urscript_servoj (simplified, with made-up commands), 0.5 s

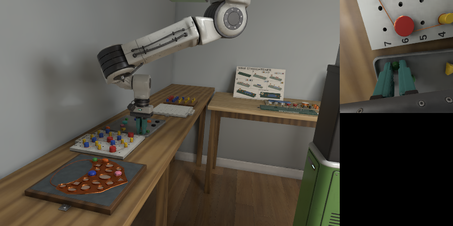R joints -30 69 113 102 -64 -73 10, 668 -169 21, 0 0 -100, 100 0 0, 14. Torso joints 542. Base. Camera 279 904 431, 22 -94 -27, -97 -25 5
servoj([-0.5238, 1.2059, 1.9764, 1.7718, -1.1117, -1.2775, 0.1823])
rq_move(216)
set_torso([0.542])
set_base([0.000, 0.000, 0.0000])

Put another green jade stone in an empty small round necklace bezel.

servoj([-0.6135, 1.2756, 1.9584, 1.8716, -1.1590, -1.3096, 0.1178])
rq_move(255)
set_base([0.000, 0.000, 0.0003])
